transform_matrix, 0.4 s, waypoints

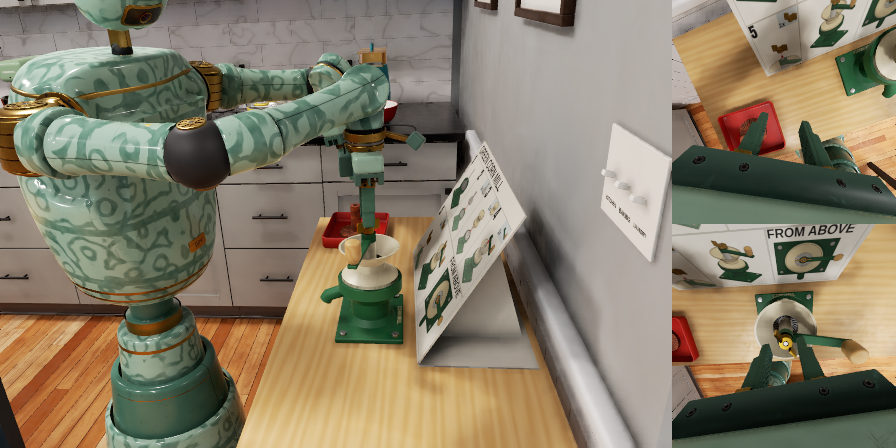R 528 -33 210, 0 0 -100, 37 -93 0, 35. L 444 219 211, 28 -2 -96, -37 -92 -9, 44. Base. Camera 770 -879 567, -31 87 -39, 95 31 -5
right matrix: 0.930 0.367 -0.001 0.528 0.367 -0.930 0.004 -0.033 0.001 -0.004 -1.000 0.210; gripper: 0.035
left matrix: 0.883 -0.373 0.284 0.444 -0.384 -0.923 -0.019 0.219 0.269 -0.092 -0.959 0.211; gripper: 0.044
base: 0.000 0.000 0.000

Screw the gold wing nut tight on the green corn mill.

right matrix: 0.930 0.369 0.000 0.528 0.369 -0.930 0.004 -0.034 0.002 -0.004 -1.000 0.192; gripper: 0.036
left matrix: 0.883 -0.373 0.283 0.445 -0.384 -0.923 -0.019 0.219 0.269 -0.092 -0.959 0.211
